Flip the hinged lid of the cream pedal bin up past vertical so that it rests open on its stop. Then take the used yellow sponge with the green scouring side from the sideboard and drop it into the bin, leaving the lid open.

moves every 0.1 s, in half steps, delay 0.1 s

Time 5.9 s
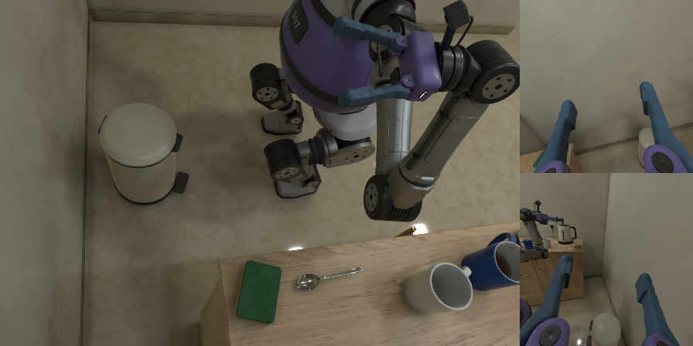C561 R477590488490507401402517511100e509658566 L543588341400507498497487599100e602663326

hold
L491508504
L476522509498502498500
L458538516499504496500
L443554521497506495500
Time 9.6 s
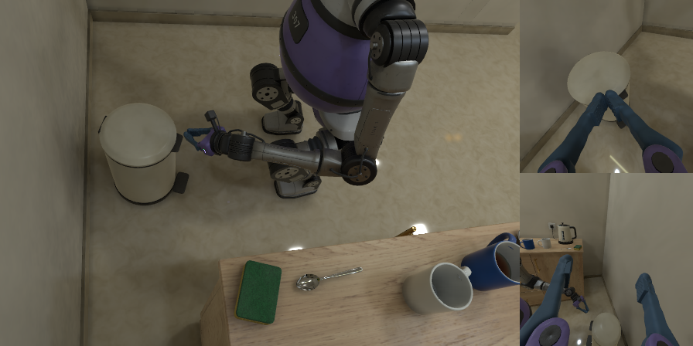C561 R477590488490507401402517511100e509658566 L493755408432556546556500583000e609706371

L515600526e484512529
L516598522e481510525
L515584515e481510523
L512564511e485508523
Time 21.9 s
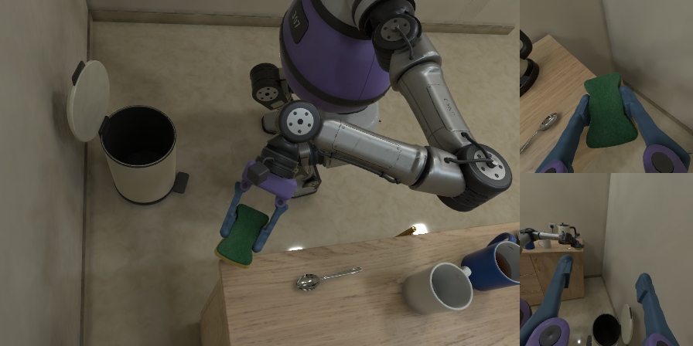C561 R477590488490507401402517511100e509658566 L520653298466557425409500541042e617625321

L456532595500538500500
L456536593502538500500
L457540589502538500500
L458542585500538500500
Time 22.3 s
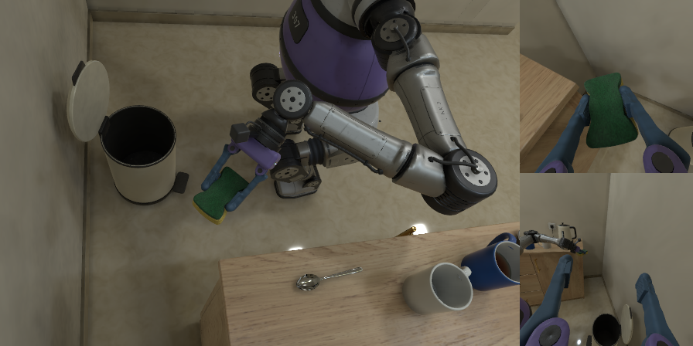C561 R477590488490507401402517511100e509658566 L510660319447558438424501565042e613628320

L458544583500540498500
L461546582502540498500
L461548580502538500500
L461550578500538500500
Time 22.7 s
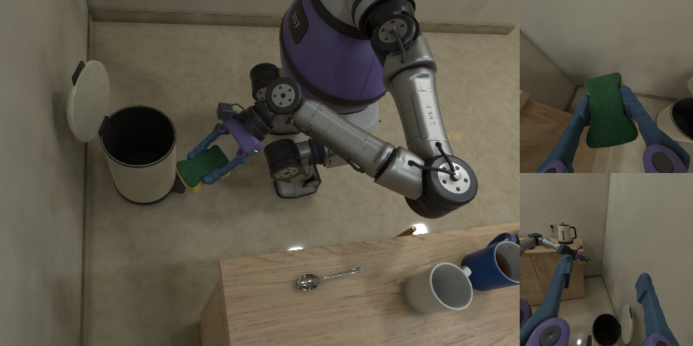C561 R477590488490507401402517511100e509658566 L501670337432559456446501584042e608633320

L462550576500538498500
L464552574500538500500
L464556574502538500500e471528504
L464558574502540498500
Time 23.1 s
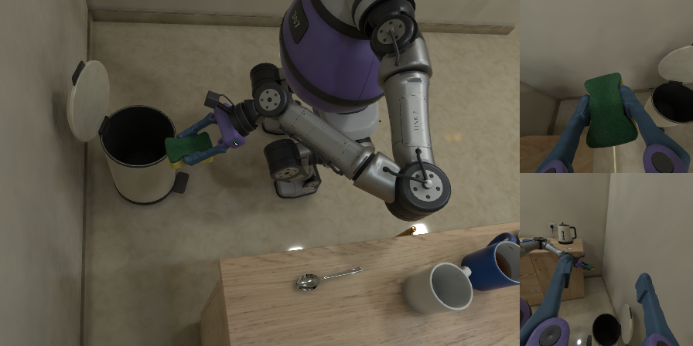C561 R477590488490507401402517511100e509658566 L493681354422559477473501596042e601641320

L462558574500540500500
L464562574500538500500
L465564572500538500500
L465570572500538498500
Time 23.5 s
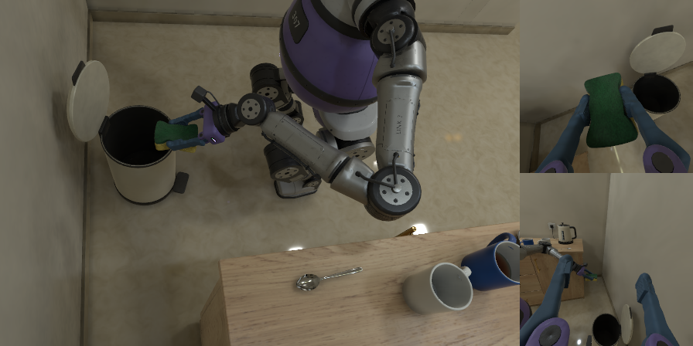C561 R477590488490507401402517511100e509658566 L484695371420559501502501600042e593650322

L465572572502538498500
L464574574502536500500
L465578570500534500500e443534527
L465580568500534498500
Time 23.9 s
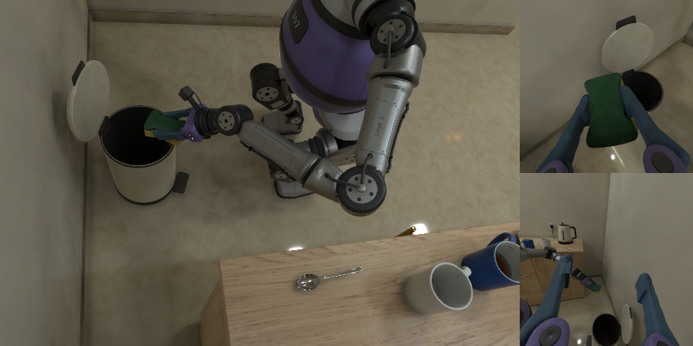C561 R477590488490507401402517511100e509658566 L476711387423560524530500595042e583660327

L466580564500530498500
L467582563500526500500
L467586559500516500500
L466588554
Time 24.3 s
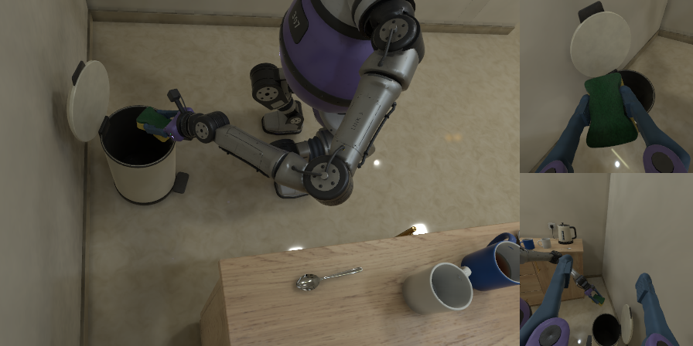C561 R477590488490507401402517511100e509658566 L468729401430560539549500587042e570667335

L469592553e464562566
L469594549e468562573
L473596543e476562579
L473600539e476556585
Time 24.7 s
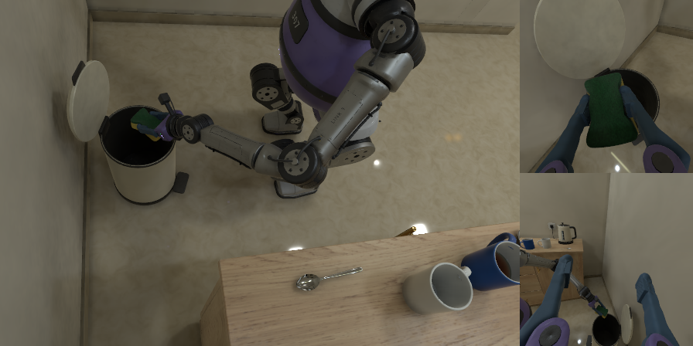C561 R477590488490507401402517511100e509658566 L461750413431560540551500586042e560679349

L477600534
L480598528
L484580519
L486556509
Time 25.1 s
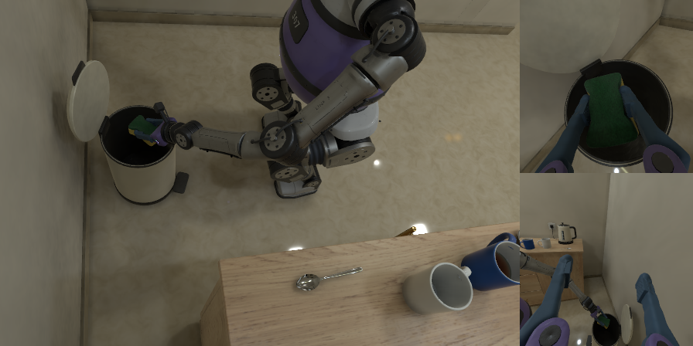C561 R477590488490507401402517511100e509658566 L456771420431560540550500586042e552687368

L492530500
hold
hold
hold
hold
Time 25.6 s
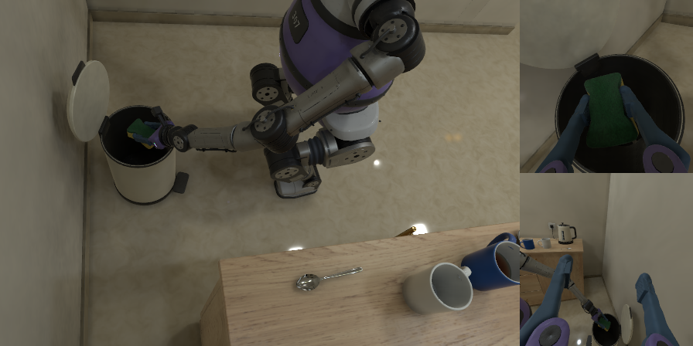C561 R477590488490507401402517511100e509658566 L455776421431560540550500587042e546687377

L500500500
L502500500
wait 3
L500500500500500500540
L500500500500500500540
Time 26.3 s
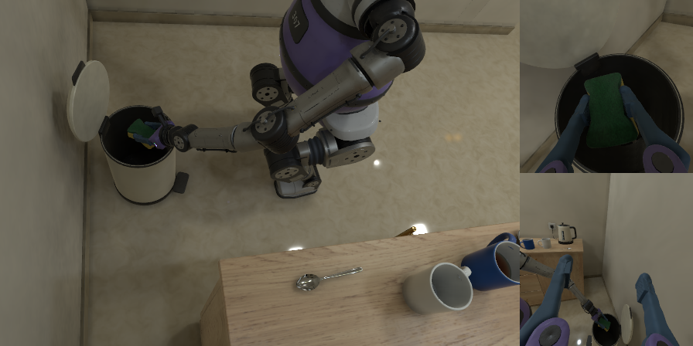C561 R477590488490507401402517511100e509658566 L455776421431560540550500587042e547687377

L500500500500500500540
L500500500500500500540
L500500500500500500540
hold
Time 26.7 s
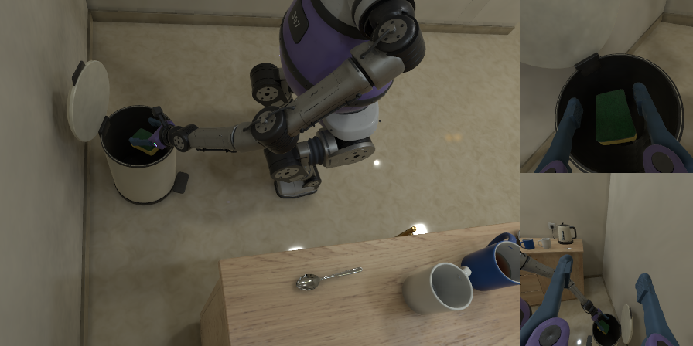C561 R477590488490507401402517511100e509658566 L455776421431560540550500587089e547687377

hold
hold
L504490499
L509470496
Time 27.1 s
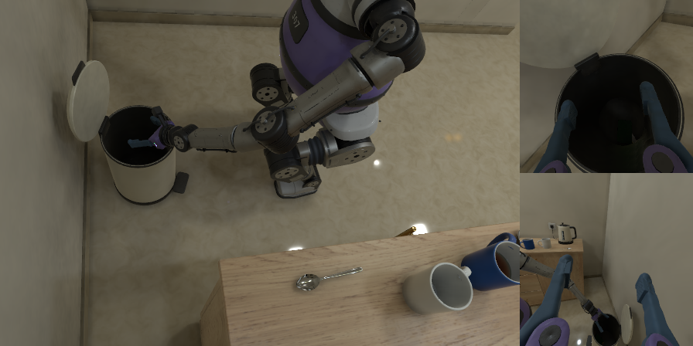C561 R477590488490507401402517511100e509658566 L455776421431560540550500587100e547687377

L519446490
L524422483
L529410477e561496423
L534406474
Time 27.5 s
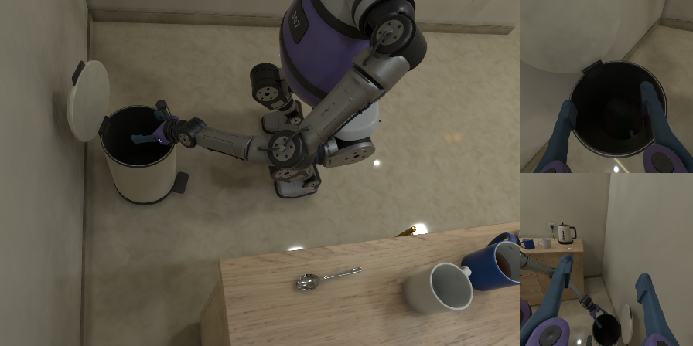C561 R477590488490507401402517511100e509658566 L459763418431560539550500587100e557690365

L536408473
L538412473
L535426477
L528444481
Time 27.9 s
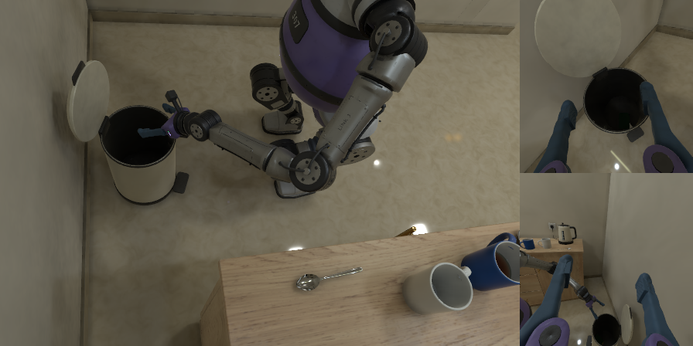C561 R477590488490507401402517511100e509658566 L467743412431560539550501587100e568685350

L519464488
hold
hold
hold
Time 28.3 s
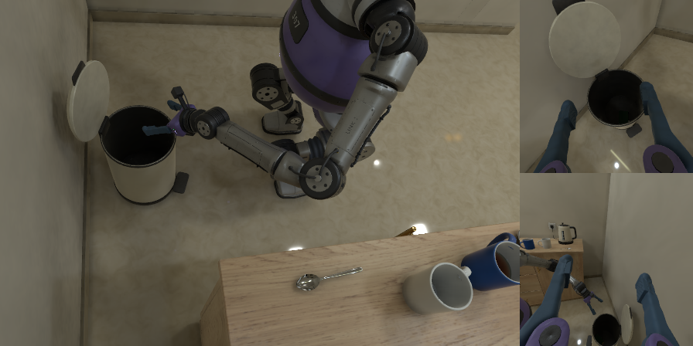C561 R477590488490507401402517511100e509658566 L471736409431560540550500587100e573682344

L500500500
hold
hold
hold
